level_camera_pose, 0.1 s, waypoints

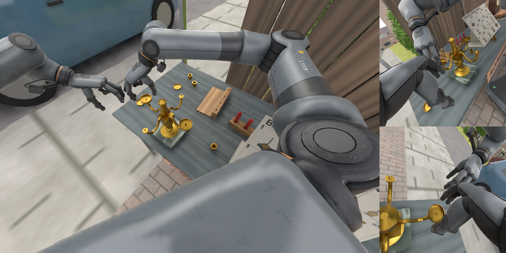R -192 385 386, 3 100 0, -97 3 -22, 67, tips 17 5 124, 27 88 125, 6 89 125, -13 40 67. L -316 389 344, 27 95 -16, -90 19 -39, 67, tips 17 -5 124, 27 -88 125, 6 -88 125, -13 -40 66. Base. Head -23 59. Camera 595, 0 86 51, 100 0 0
R452596347503600500403503478067t500500500i500500500m500500500r500500500 L421597336527595484410519461067t500500500i500500500m500500500r500500500 B500500500 E500500

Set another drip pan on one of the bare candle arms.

R453593348502600499402502479068r500500499 L421597336527595483410519462067 E501500
